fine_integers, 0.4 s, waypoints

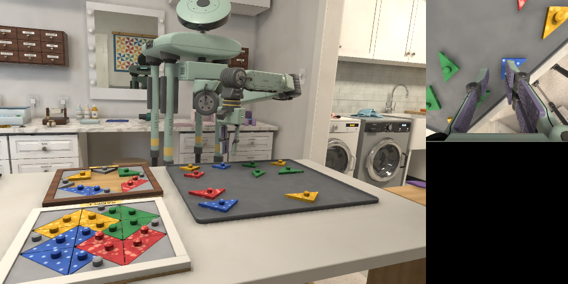R 551 -74 81, 0 -1 -100, -86 -51 0, 26. Base. Camera 1373 -589 293, -86 47 -19, 47 88 4
55089,-7382,8098,27241,-15573,58,2558,0,0,0

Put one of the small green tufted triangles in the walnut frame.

54557,2732,6234,27216,-15729,7,2559,5,5,0
